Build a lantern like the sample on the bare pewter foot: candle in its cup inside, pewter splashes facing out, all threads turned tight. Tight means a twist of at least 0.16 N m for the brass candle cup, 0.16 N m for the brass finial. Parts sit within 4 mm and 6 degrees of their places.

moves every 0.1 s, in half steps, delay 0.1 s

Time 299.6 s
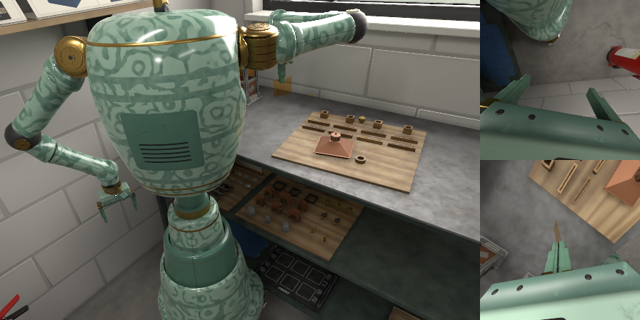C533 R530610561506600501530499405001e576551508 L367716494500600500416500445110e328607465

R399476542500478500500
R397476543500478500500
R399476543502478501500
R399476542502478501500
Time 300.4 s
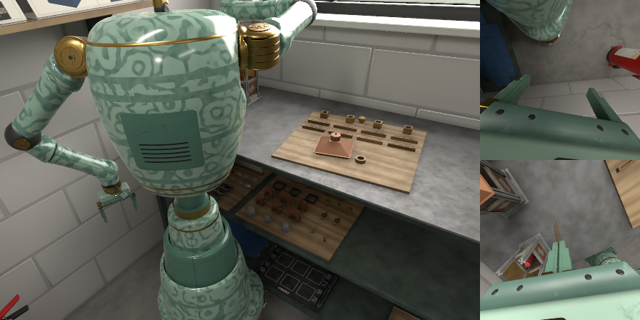C533 R486600580507600503560499420001e544545540 L367716494500600500416500445110e328607465

R401476542504478500500
R403476543504478500500
R409478539502480501500
R422484534502482501500
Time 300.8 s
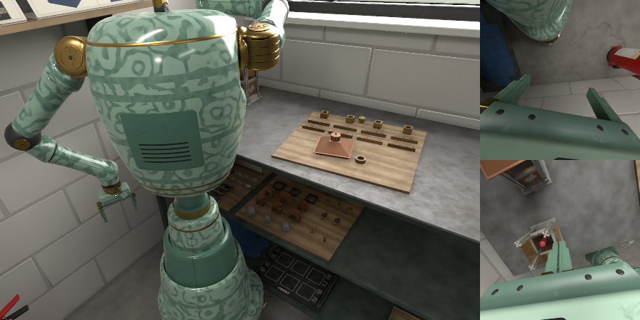C533 R464595589506600505572499431001e522543547 L367716494500600500416500445110e328607465

R451502522502488501500
R478518510502492501500
R496516505
hold
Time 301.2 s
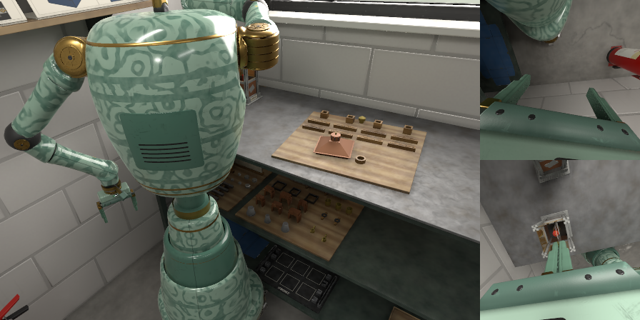C533 R452595594506600506579499438001e508545549 L367716494500600500416500445110e328607465

hold
R500498500502500501500
hold
hold
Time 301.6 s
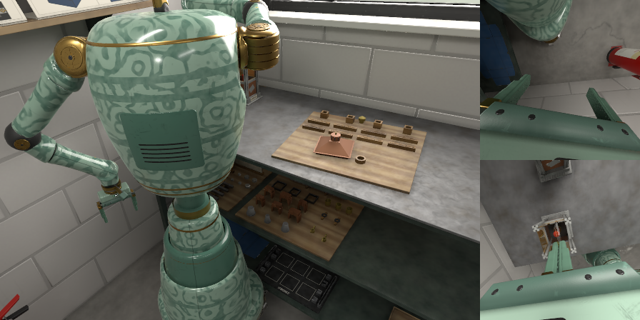C533 R452596594505600507579500439001e508546549 L367716494500600500416500445110e328607465

hold
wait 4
R510500482
R516500468
R517504466
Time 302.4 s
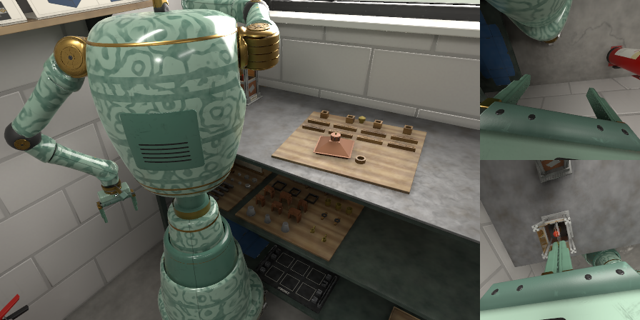C533 R453596593505600507579500439001e510546549 L367716494500600500416500445110e328607465

R512512472
R504516485
R501514494
R499508497
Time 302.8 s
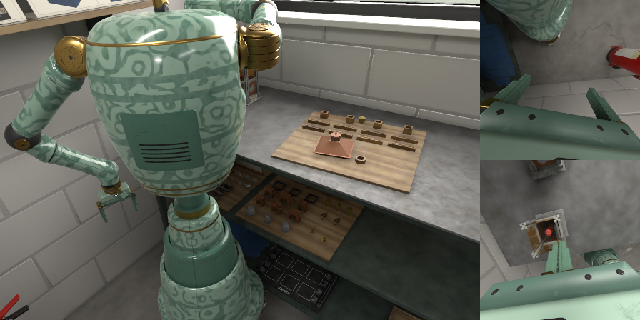C533 R455598588505600507579500439001e516546549 L367716494500600500416500445110e328607465

R499504497
R501504498495500502500
R504508502491500507500
R505510504490500509500
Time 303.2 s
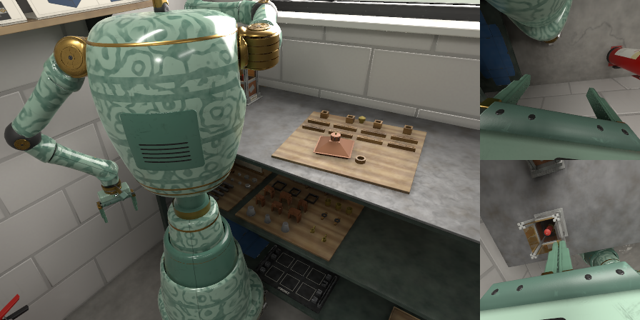C533 R455599587505600506579500439001e516547549 L367716494500600500416500445110e328607465

R505510504493500506500
R503504503497500503500
hold
hold
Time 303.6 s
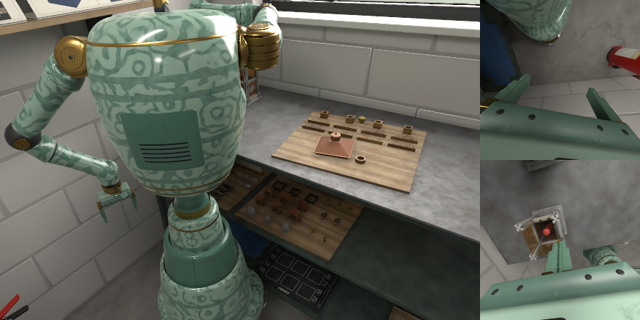C533 R456601588500600500579500439001e516550549 L367716494500600500416500445110e328607465

R501512498
R501528498
R500542500
R500548500
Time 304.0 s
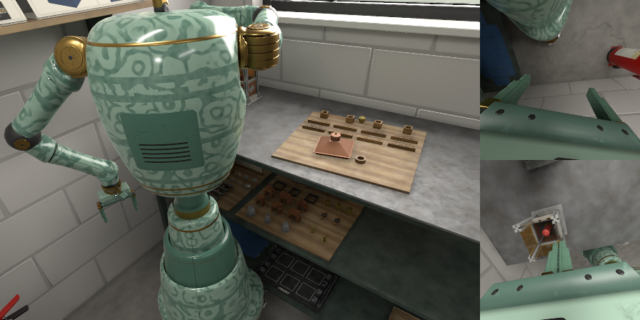C533 R456604588500600500579500439001e517552549 L367716494500600500416500445110e328607465

R501550498
R501544498
R501534498
R501522498
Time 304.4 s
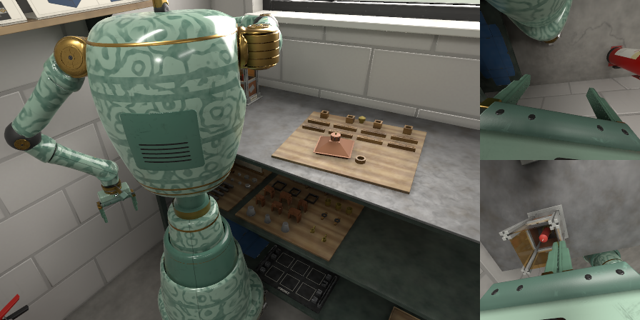C533 R456615588500600500579500439001e517558549 L367716494500600500416500445110e328607465

R500510500
hold
hold
R501502498500500500540
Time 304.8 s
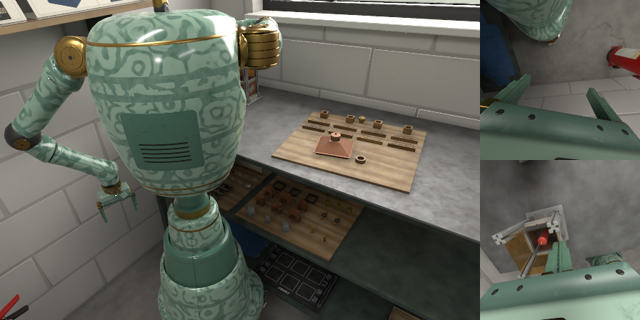C533 R456618588500600500579500439001e516560549 L367716494500600500416500445110e328607465

R501502498500500500540
R500500500500500500537
R500498500
R500496500
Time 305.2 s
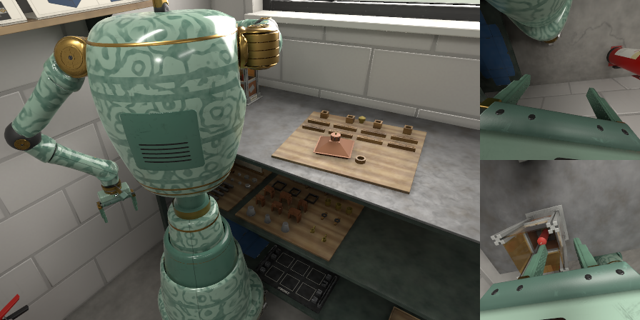C533 R456618588500600500579500439052e516560549 L367716494500600500416500445110e328607465

R500480500
R503462497
R516454487499498502500
R534458477
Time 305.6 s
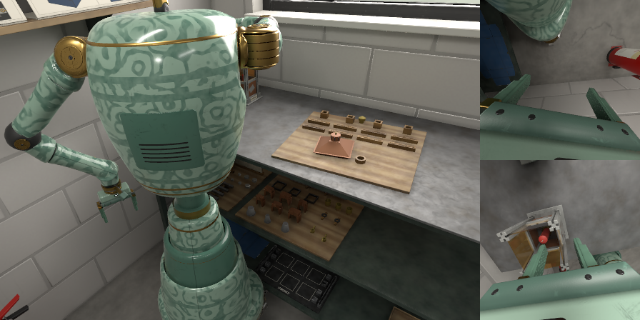C533 R456614588500600500579500439052e517558549 L367716494500600500416500445110e328607465

R560480461497496501500e572480485
R580504445496494500500
R592516437495494502500
R592518437495494502500
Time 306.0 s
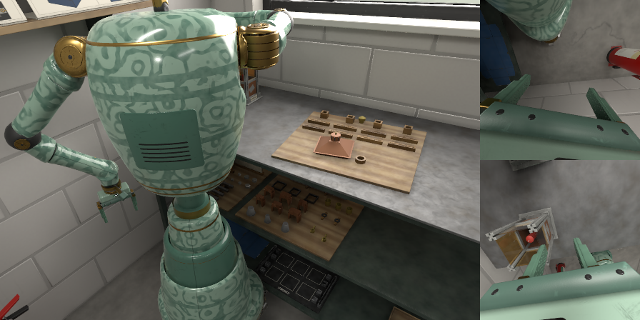C533 R468609580499600499581500441052e532554546 L367716494500600500416500445110e328606465

R590518438496494500500
R590518437496494500500
R593518436496494500500
R593518436495494502500
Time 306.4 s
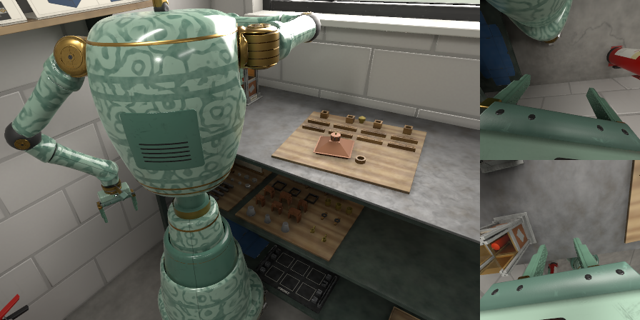C533 R487613567498600497583501445052e552557535 L367716494500600500416500445110e328606465

R592518437
R592518437496496500500
R592518437496494500500
R592518437496494500500
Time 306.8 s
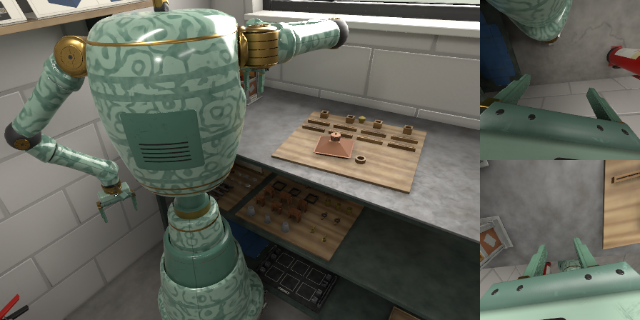C533 R507617554496600495585501447052e570559517 L367716494500600500416500445110e328606465

R592518437496494500500
R590518437496494500500
R593516436496494500500
R592516437496494500500
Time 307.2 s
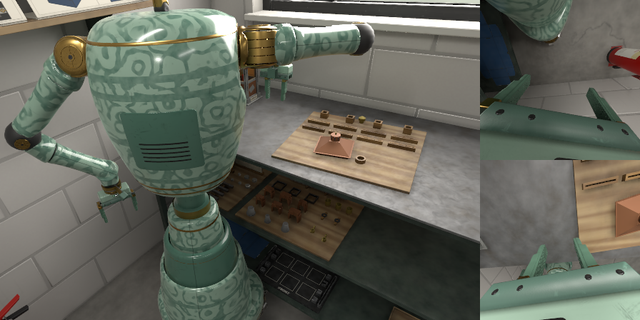C533 R526621540496600493587500451052e581559495 L367716494500600500416500445110e328606465

R592516437496494500500
R590516438497494501500
R590516438497496501500
R592516439496496500500e495482411
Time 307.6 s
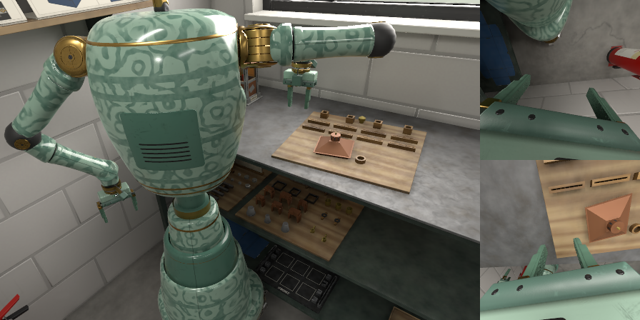C533 R546625527495599491590500455052e585554471 L367716494500600500416500445110e328606465

R592516439496494500500e490486417
R589516440496494500500e487488429
R580518445497496501500
R566520452497496501500
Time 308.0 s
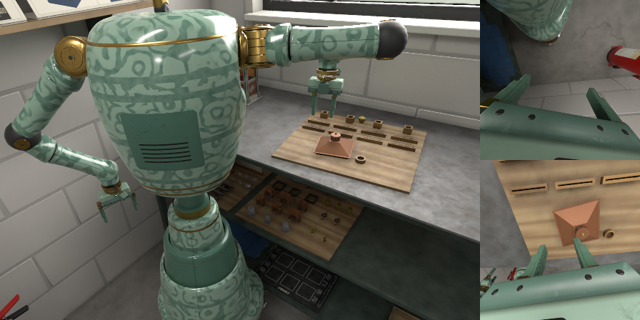C533 R566628514494599488591500459052e583550453 L367716494500600500416500445110e328607465

R541526472
R515532491498498499500
R502522501
hold
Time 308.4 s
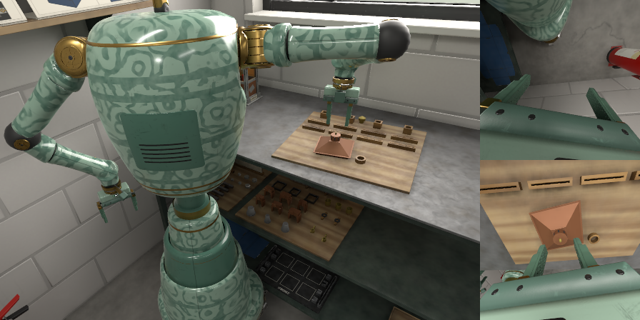C533 R575634507494599486592501461052e582550449 L367716494500600500416500445110e328607465

hold
hold
hold
hold
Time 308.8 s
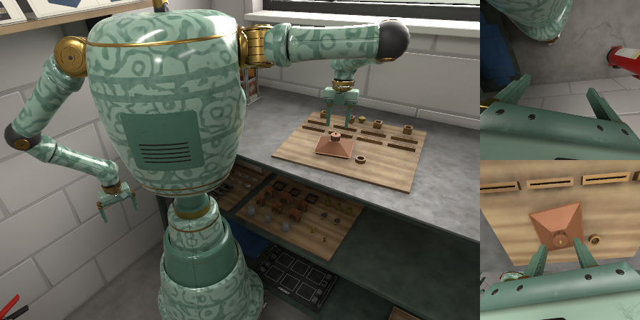C533 R575635507494599486592500461052e582550449 L367716494500600500416500445110e328607465

hold
R497512492
R495524487
R497538488
R499544493
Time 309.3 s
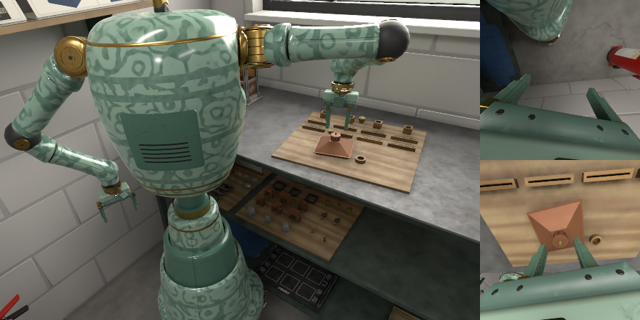C533 R574638506494599486592500461052e582550449 L367716494500600500416500445110e328607465

R499540497e504514511
R498530499e503510512
R500516500e502504505
hold
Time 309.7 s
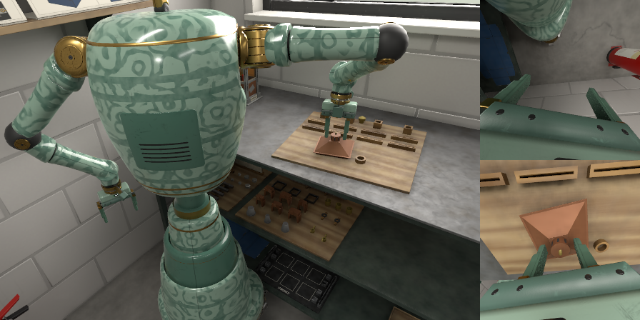C533 R574646505494599486592500461052e583552453 L367716494500600500416500445110e328607465

hold
R500500500
R500500500500500500460
R500500500500500500460
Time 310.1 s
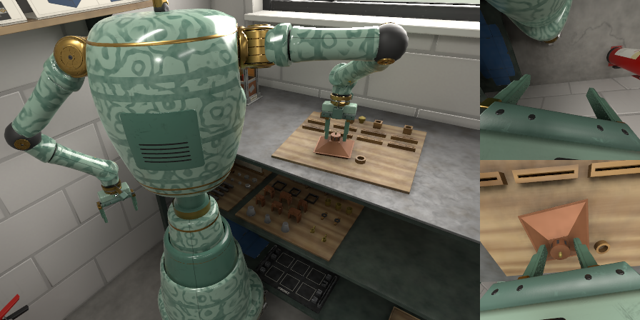C533 R574647505494599486592500461052e583552453 L367716494500600500416500445110e328607465

R500498500500500500460
R501504498500500500467
R501500498500502500500
R501486498500504500500
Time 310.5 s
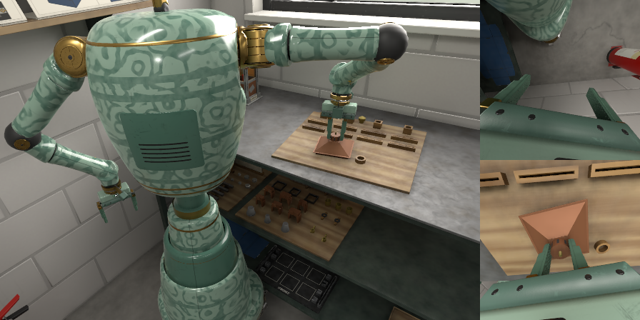C533 R574646505494599486592500461033e583552453 L367716494500600500416500445110e328607465

R500464500500508500500
R497436501500516500500
R495418502501524498500
R483410514500532500500
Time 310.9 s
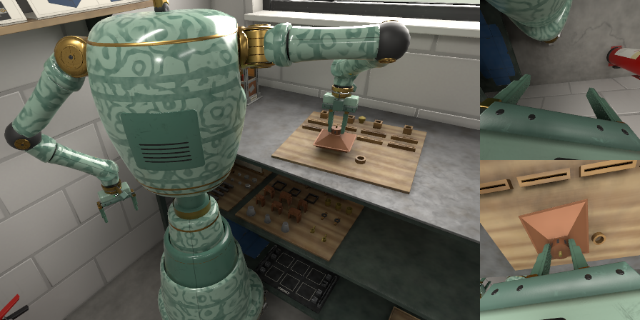C533 R574637505493599487588500452033e582550449 L367716494500600500416500445110e328607465

R467418527500536500500e497490497
R449432543500536500500e505500518
R435448555500536500500
R423460563500536500500
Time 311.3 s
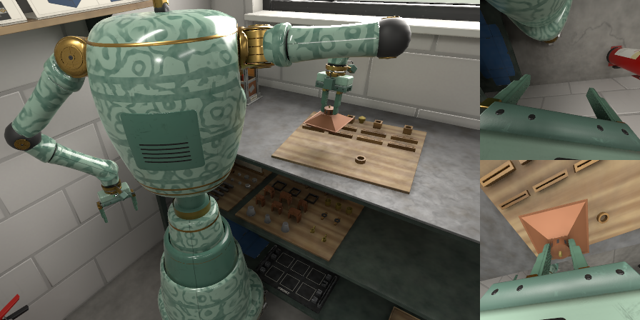C533 R566621512490599490572500431033e581548447 L367716494500600500416500445110e328607465

R417470567500536500500
R413474569500534500500
R413476569501534503500
R414476568501534503500
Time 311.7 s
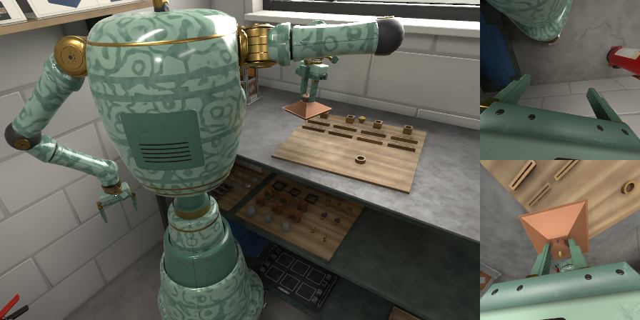C533 R548615526488599492552499414033e585550463 L367716494500600500416500445110e328607465

R417476567502534501500
R416478568500534500500
R416478568500534500500
R416476568502534501500e471516603
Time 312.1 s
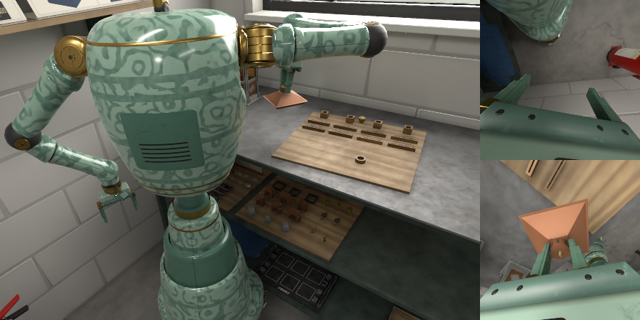C533 R530611541486599495528499404033e584557485 L367716494500600500416500445110e328606465

R414476568502534501500e466506599
R417476567502534501500
R416476568502534501500
R416476568502534501500
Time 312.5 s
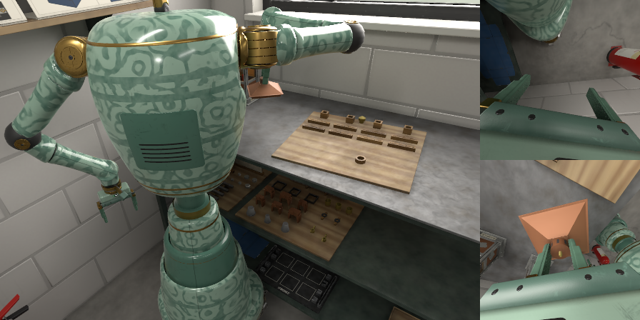C533 R512607556486599499503500400033e576559507 L367716494500600500416500445110e328607465

R416476568500534500500
R419478567500534500500
R417476567502534501500
R419476565502534501500
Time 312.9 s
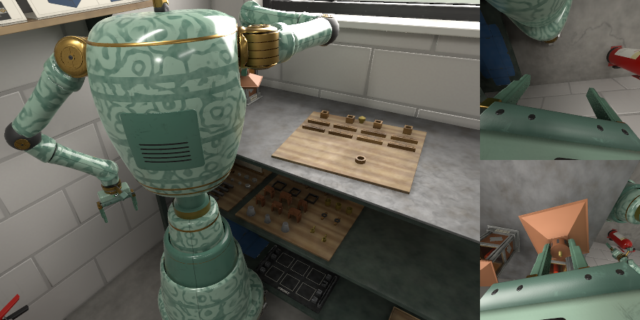C533 R494603571486599502478499402033e562558526 L367716494500600500416500445110e328607465

R419476567502536501500
R419476567502534501500
R421476568502532501500
R427478562502530501500
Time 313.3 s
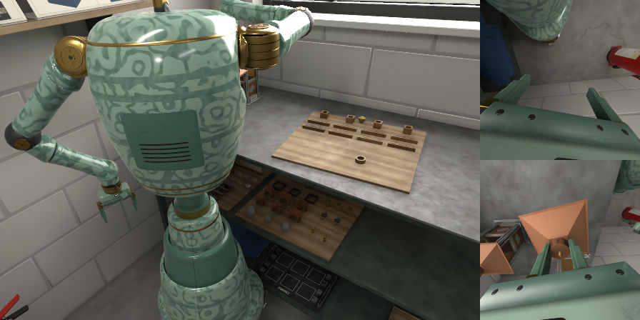C533 R476598586487599506454499411033e545553540 L367716494500600500416500445110e328607465

R441484551504528502500
R465500531502520501500
R487514514502510501500
R500512504502504501500
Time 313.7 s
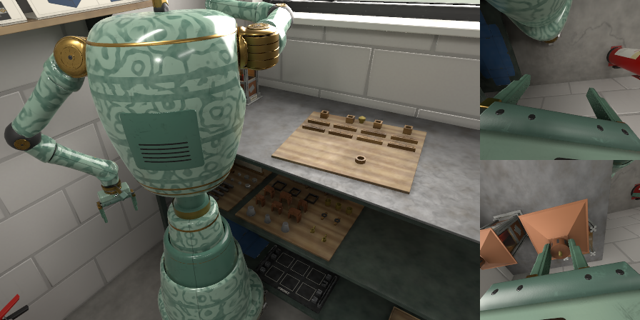C533 R465598595488599508440500420033e529550546 L367716494500600500416500445110e328607465

R504502502
hold
R501496498
hold
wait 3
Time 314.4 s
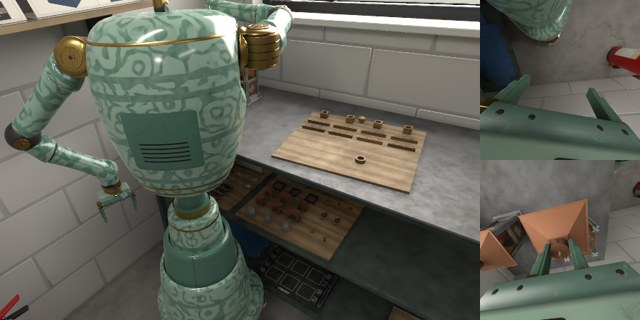C533 R465599595488599509439500421033e529552546 L367716494500600500416500445110e328607465

hold
R487496499
R473496497
R456496496
R445496496
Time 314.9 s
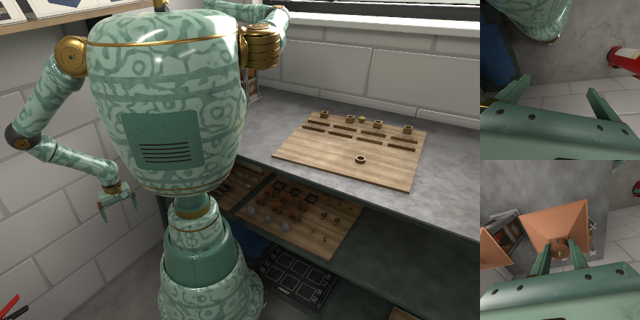C533 R461599595488599509439500421033e526551547 L367716494500600500416500445110e328607465

R442496497
R447496497502500501500
R460502496
R477506497
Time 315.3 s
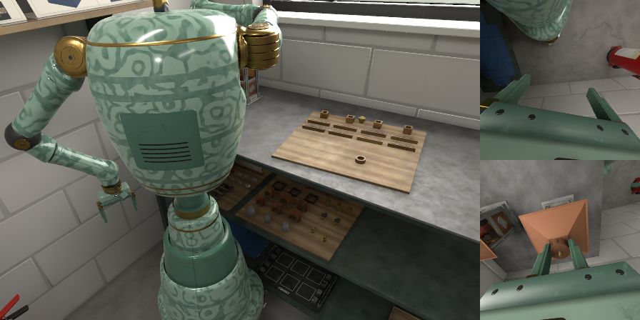C533 R449600595488599509439500421033e516551549 L367716494500600500416500445110e328607465

R490504498
hold
hold
hold
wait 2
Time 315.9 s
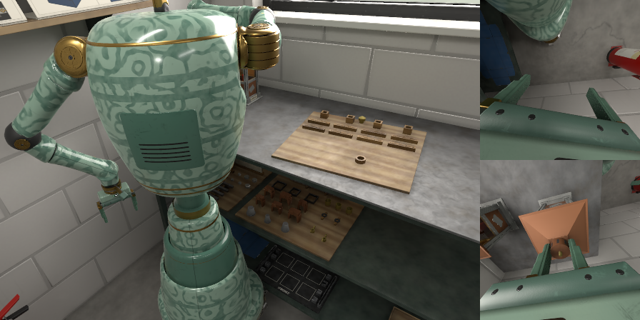C533 R447601595488599510439500421033e514552549 L367716494500600500416500445110e328607465

R501500498
R501502498
R501504498
R501504498
R501506498
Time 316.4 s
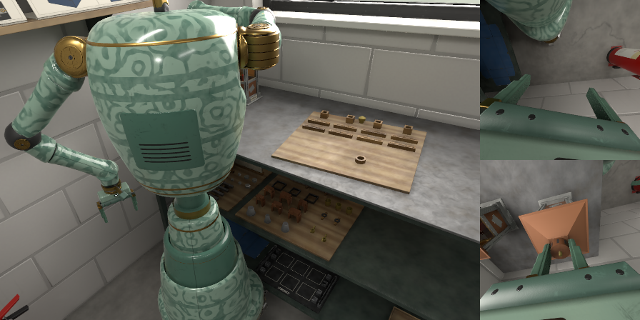C533 R447602595488599509439500421033e514552549 L367716494500600500416500445110e328607465

R501504498
R501502498
R500500500
R500500500
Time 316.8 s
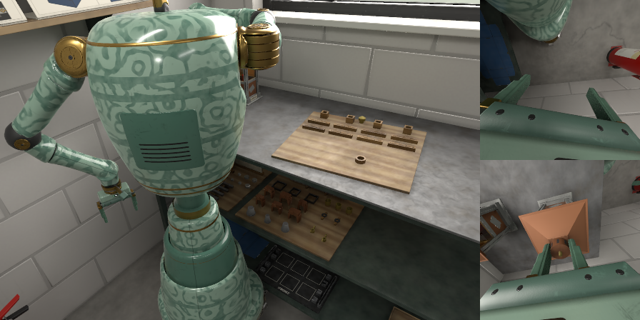C533 R447604595488599510439500421033e514554549 L367716494500600500416500445110e328607465

R501500498
R501502498
hold
R501496498500500500500
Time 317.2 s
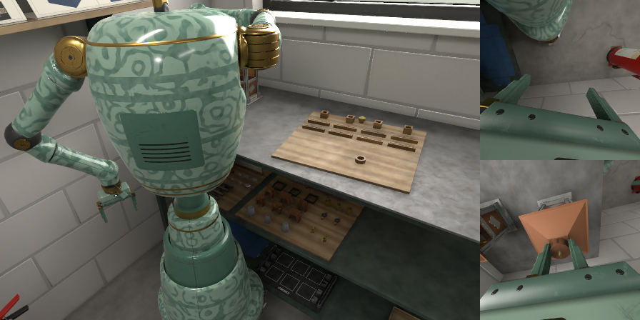C533 R447604595488599509439500421033e514554549 L367716494500600500416500445110e328607465

hold
hold
hold
hold
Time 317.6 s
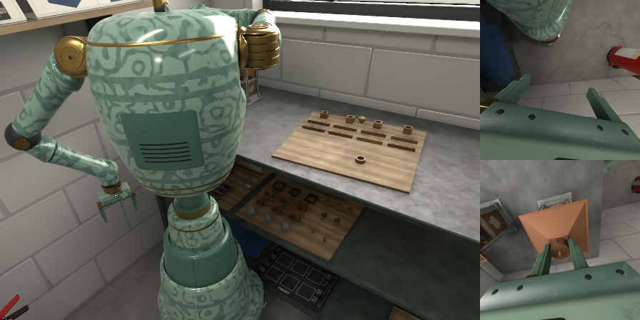C533 R447604595488599509439500421033e514554549 L367716494500600500416500445110e328607465

hold
R500500500500500500514
hold
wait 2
R501498498
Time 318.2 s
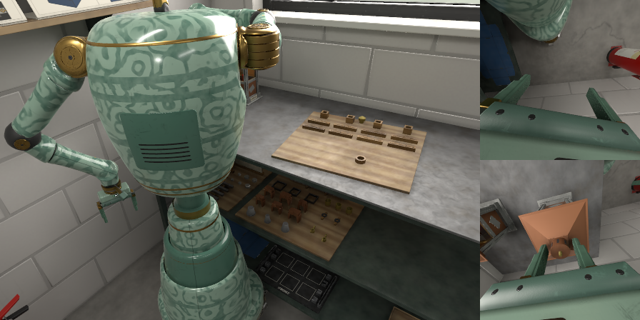C533 R447604595488599509439500421047e514554549 L367716494500600500416500445110e328607465

R501484498
R503466499501500498500
R512452498
R525450493
